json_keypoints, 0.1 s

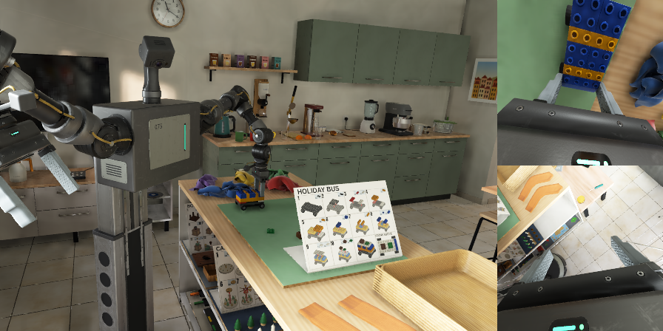R 455 -676 488, 49 27 -83, 40 -91 -6, 110. L 186 611 87, 0 0 -100, -76 65 0, 62. Base. Camera 975 -1013 702, -45 85 -26, 88 48 5
{"right": {"points": [396.2, -708.5, 587.5, 428.3, -616.6, 491.9, 480.9, -735.2, 483.9]}, "left": {"points": [185.6, 611.0, 207.3, 154.4, 637.9, 87.2, 217.3, 584.7, 87.3]}, "base": [0.0, 0.0, 0.000]}

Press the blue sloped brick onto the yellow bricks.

{"right": {"points": [397.8, -704.3, 589.6, 429.8, -612.7, 493.6, 482.4, -731.3, 486.0]}, "left": {"points": [186.7, 612.3, 200.3, 159.1, 635.7, 80.3, 214.6, 588.8, 80.3]}, "base": [-0.1, 0.1, 0.000]}
